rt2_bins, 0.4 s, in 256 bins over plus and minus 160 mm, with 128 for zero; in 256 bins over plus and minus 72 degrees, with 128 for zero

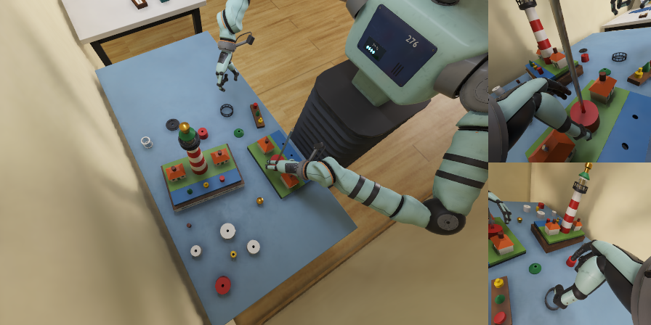R 425 -293 172, -13 37 -92, 94 34 0, 37, tips 13 6 96, 12 74 97, 5 36 62. L 405 39 78, -22 -44 -87, -89 45 -1, 73, tips 12 4 105, 18 -82 105, 4 -82 105. Base. Camera 712 222 819, -24 -31 -92, -85 52 5

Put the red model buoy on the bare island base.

0 77 142 85 119 125 137 160 128 130 123 128 124 123 128 128 129 141 179 163 130 127 132 54 128 121 129 128 132 128 128 130 128 128 128 128
